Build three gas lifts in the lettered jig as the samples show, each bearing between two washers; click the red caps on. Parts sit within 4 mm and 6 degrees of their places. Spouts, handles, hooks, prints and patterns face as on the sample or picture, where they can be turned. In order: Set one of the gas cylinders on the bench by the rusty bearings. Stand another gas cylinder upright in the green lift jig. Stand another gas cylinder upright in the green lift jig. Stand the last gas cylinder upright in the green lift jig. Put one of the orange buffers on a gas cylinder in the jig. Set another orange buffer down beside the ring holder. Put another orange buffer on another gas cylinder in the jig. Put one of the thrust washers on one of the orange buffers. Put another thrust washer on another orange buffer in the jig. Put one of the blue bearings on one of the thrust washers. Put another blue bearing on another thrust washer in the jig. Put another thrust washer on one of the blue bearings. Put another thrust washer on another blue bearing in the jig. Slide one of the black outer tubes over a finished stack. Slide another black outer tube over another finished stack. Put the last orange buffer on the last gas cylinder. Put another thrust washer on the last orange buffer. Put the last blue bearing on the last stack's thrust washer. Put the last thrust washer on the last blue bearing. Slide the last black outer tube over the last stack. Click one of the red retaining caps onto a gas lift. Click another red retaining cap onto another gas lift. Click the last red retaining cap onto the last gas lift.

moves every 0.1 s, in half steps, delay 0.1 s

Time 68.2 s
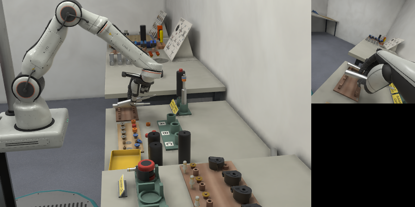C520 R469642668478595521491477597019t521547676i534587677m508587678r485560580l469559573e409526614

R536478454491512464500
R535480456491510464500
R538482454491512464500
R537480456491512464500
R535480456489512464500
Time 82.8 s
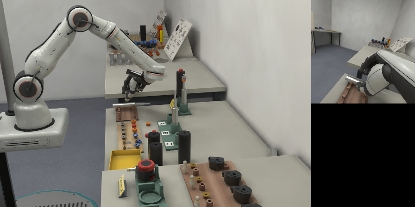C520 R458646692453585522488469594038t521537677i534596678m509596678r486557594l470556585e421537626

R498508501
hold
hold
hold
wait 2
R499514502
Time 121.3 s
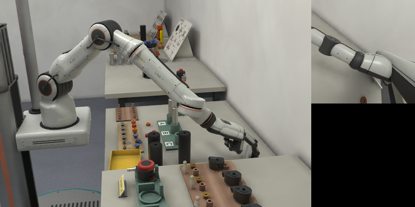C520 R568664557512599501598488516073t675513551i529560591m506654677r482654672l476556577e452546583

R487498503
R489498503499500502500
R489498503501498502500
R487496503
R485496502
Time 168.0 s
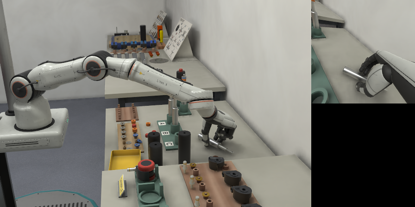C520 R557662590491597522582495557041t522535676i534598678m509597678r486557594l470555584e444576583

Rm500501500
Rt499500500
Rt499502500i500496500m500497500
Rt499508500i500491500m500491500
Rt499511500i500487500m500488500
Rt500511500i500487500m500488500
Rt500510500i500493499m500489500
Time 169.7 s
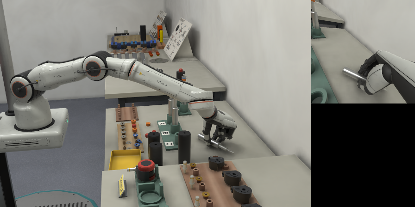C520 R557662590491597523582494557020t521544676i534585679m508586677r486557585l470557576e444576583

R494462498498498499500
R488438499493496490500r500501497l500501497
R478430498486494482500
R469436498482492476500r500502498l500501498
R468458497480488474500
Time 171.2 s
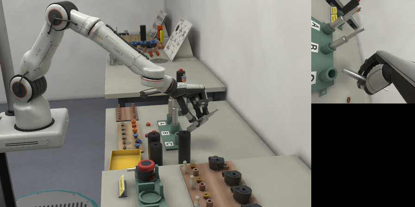C520 R539634584550584481557484580020t521544676i534585679m508586677r485561579l469559572e408527594

R464484511479488471500
R463486514478488473500
R462486516477488473500
R462486516477488471500
R462488516479488471500
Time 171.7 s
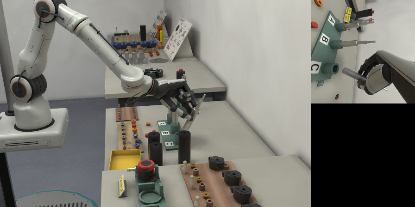C520 R531629587573563472544488589020t521544676i534585679m508586677r485561579l469559572e398521598

R463488514479488471500
R463488513478488473500
R463492513478490473500
R467502514480490474500
R471516513482490476500
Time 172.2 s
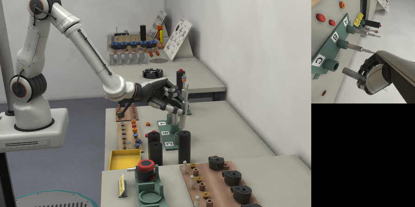C520 R522626591589535471532496595020t521544676i534585679m508586677r485561579l469559572e395520598

R482528505487494486500
R494532500495498495500
R498520499
R498506501
hold
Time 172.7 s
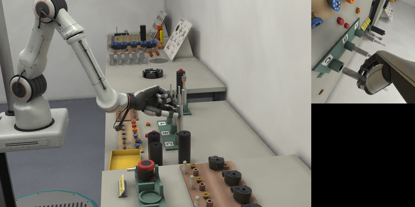C520 R519631592593524472529500596020t521544676i534585679m508586677r485561579l469559572e400523596

R498498501500500500500
Rt502525492i497486495m500489496
hold
hold
hold
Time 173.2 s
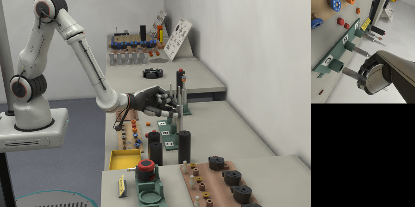C520 R519631593593525472529500596020t521544676i534585679m509586678r485561579l469559572e400523596

hold
R500500500
R499504502502500501500
R499506502504500501500
R498504501
R498502499
R498502499
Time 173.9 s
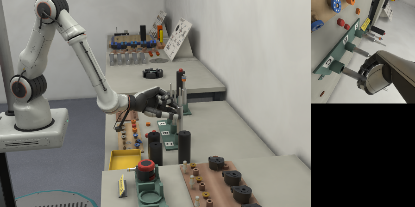C520 R519633593593526473529499596020t521544676i534585679m509586678r485561579l469559572e402523595

R498504499
R498504501
R498502501
R498502501
R498504499
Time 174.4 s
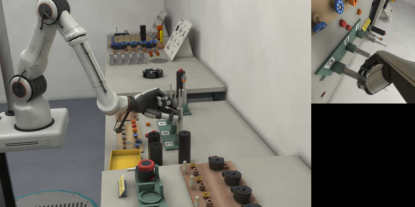C520 R519634593593526473529499596020t521544676i534585679m509586678r485561579l469559572e403524595

R498504499
R498504499
R498506499
R500506500
R500506500
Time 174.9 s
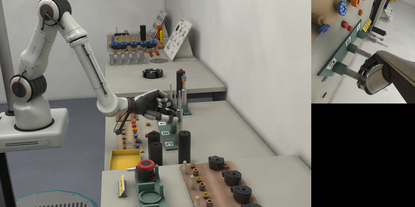C520 R519637593593526473529499596020t521544676i534585679m509586678r485561579l469559572e405525594

R498508501
R498508501
R498508499
R498508499
R498508499
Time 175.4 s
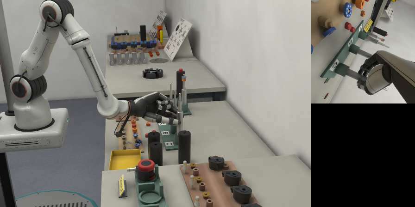C520 R519639593593526473529499596020t521544676i534585678m509586678r485561579l469559572e407527594

R498506499
R498506499
R498508499
R498508501
R498508501
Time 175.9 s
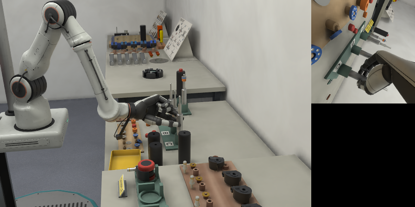C520 R519642593593526473529499596020t521544676i534585678m509586678r485561579l469559572e410528593

hold
R498500499
R498498499
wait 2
Rt501512497i499493498m500494498
Rt500499500i500499500m500499500
R498498501i500501500m500501500
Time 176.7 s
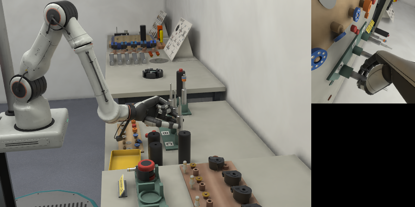C520 R519643593593526473529499596022t521543677i534585679m509586678r485561579l469559572e410529592

Rt500499500i500502500m500502500
Rt500499500i500503500m500503500
Rt500498500i500503500m500503500
Rt500492500i500510500m500508500r500498505l501498505
Rt500493500l500498504
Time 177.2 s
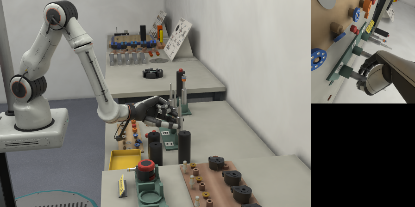C520 R519643593593526473529499596031t521539677i534590679m509591678r485560580l469559573e410529593

Rt500497500i500506500r500497510l501497508
Rt500501500l501499504
Rr500500505
Ri500500499r500500503l501500502
Rr500500503l500500502
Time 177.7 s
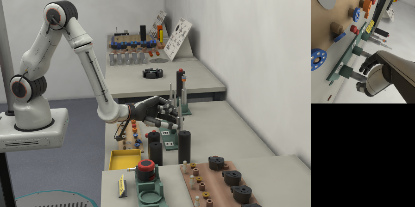C520 R519643593593526473529499596039t521536677i534596678m509596678r486558590l469556580e410529593

R496498499l500500502
Rr500500502l500500503
R496498501
R495496503501500502500
R491492504502500507500
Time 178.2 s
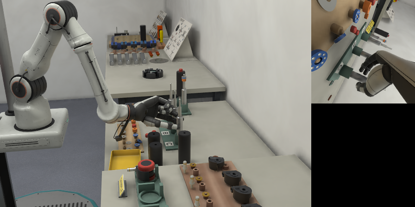C520 R518643593593526473529498596039t521536677i534596678m509596678r486558593l469556584e410528593

R482484505503500513500
R471474506505500520500
R464468509508500525500
R464466511509500527500
R468472510508500525500
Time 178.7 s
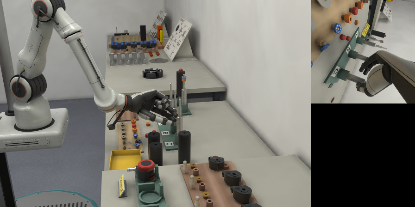C520 R511638596586544475529499596039t521536677i534596678m509596678r486558593l469556584e394519598

R478480506505500518500
R487488503503500511500
hold
hold
hold
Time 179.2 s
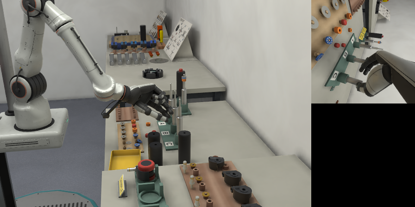C520 R507636597581553476529499596039t521536677i534596678m509596678r486558593l469556584e387517600

Rt500499500i500502501m499499499
Rt500488502i498515503m498488492
Rt500470503i496529504m498473468
Rt500458500i492543499m499470447
Rt501466498i493536496m501482444
R498498499t501476495i492522494m502493461
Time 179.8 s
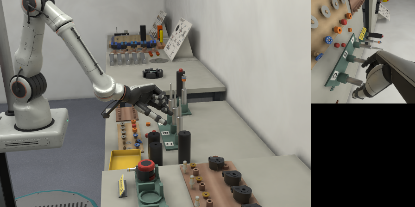C520 R507636597581553476529499596085t521496678i527641679m507564625r486558593l469556584e388517600

Rt500488497i495508497m501499483
Rm500499493
hold
Rt500504501i499500500
R495498503503502505500t500511502i499494501
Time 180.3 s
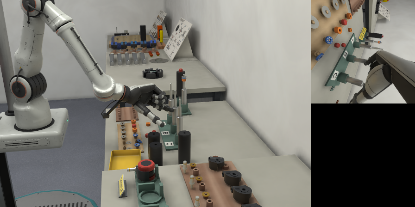C520 R507636596581553476529499596098t521485675i522645677m508562606r486558593l469556584e387517600

R490498507506504510500t500513501i499488500
R480498513508506517500t500513500i500487500
R470500519510506524500t500510500i500490500
R463498521512508530500t500511500i500489500
R462500523516510533500t500513500i500488500
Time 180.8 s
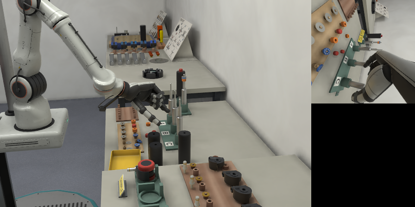C520 R500637600569568477534497594070t521504677i521628678m508562606r486558593l469556584e380515604

R462500525516510533500t500511500i500489500
R462500523516510533500t500510500i500489500
R461500522515510535500t500510500i500488500
R461502522517510536500t500510500i500488500
R462502523517510536500t500509500i500488500
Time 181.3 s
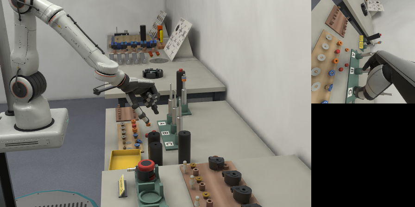C520 R489638607543589483544496590043t521521677i521609678m508562606r486558593l469556584e374514606

R463502521516510533500t500509500i500489500
R462504523516510533500t500510500i500494500
R462504523515510535500t500499500
R465506521515510535500t501509499i501488498m500500498r500500498l501500499
R467508520516508532500t500502500i500498500m501500500r500499500l501499501
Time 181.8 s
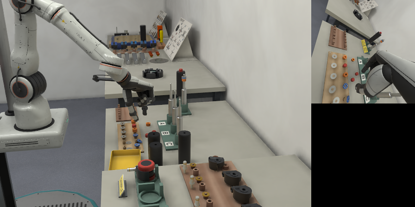C520 R477640614512599494553499585029t522530677i522598678m508562605r486558593l469556584e376514606

R473520515512506524500t500505500
R486530506507504512500t500504499i500498499m500500501r500500501l500500501
R495526503t499502500i499501500
R498512499
hold
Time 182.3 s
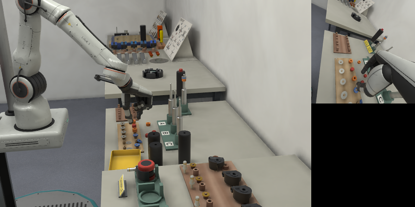C520 R473645616500600500556500583022t521536676i522596678m509562605r486557594l469556585e382515605

hold
hold
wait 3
R498512506
R497528512
R494546513499500502500
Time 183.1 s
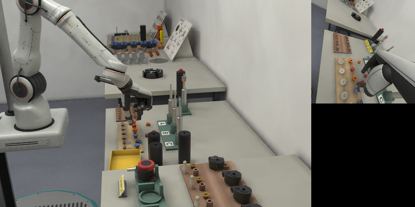C520 R473648618500600500556500583022t521536677i521597678m509562605r486557594l469556585e384516604

R495554511
R495548509
R497534503
R498516499
hold
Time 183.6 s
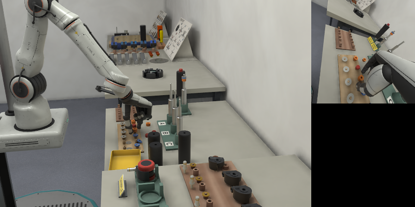C520 R472659619499600500556501583022t521536677i521597678m509562605r486557594l469556585e391518603

hold
hold
Rt500503500i500497500
Rt500508500i500492500
Rt500512500i500488500
Rt500512500i501488500
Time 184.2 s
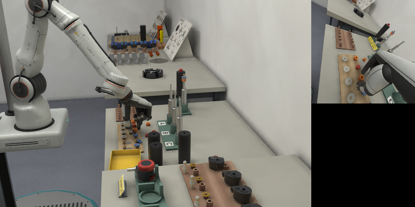C520 R472659619500600500556501583012t521543677i522590678m509562605r486557594l469556585e391518603

Rt500502499i500497499
Rt501505498i501494498m500500497r500500498l501500498
Rt501509497i501490497m500499495r500500496l501501496
Rt501511497m500500495r500500496
Ri501491497m500500495r500500496l501501496
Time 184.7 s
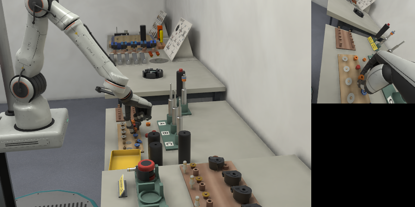C520 R472659619500600500556501583005t521547676i522584678m509562601r486557590l470556581e391518603

Rt501511497m500500495r500500496l501501497
Ri501490497r500501496l501501497
Rm500500496r500501496l500501497
Rm500500496r500501496l500501497
R500496500
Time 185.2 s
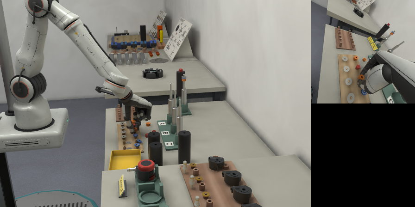C520 R472659619500600500556501583005t521547676i522584678m509562595r486558584l470558576e391518603

R500486500m500500496r500501496l500501497
R500472500
R506450500m500501497r499501497l500501497
R517430499
R542420499t502511497m500502498r499502499
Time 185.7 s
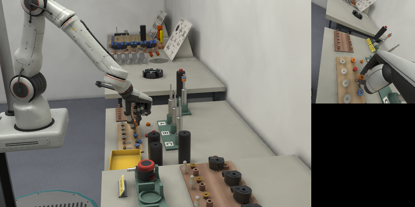C520 R474649619500600500556500583006t521547676i522584678m509563590r486559580l469560572e385516605

R566418500
R579420499
R579422501
R577420501
R577420501
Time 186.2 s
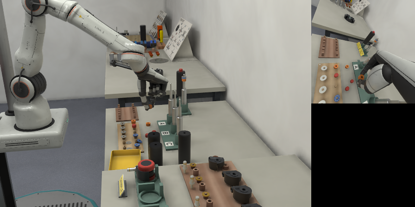C520 R494627619499600500556501583006t521547676i522584678m509565589r485560580l469560572e389517605

R577420499
R579422501
R575426500
R568434501
R546470500
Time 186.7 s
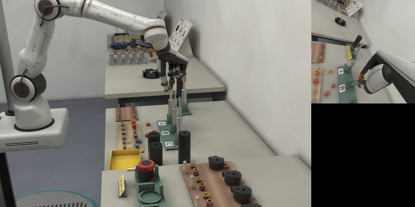C520 R515607619499600500556501583006t521547676i522584678m509565589r485560580l469560572e402522604

R523506500
R506516500
hold
hold
hold
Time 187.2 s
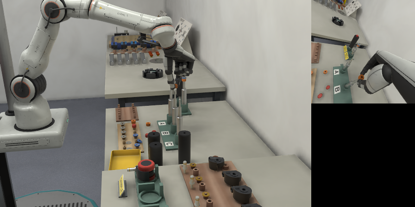C520 R519608619499600500556500583006t521547676i522584678m509565589r485560580l469560572e404524603

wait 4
R499500498
R497504495
R497506497
R498506499
R498506499
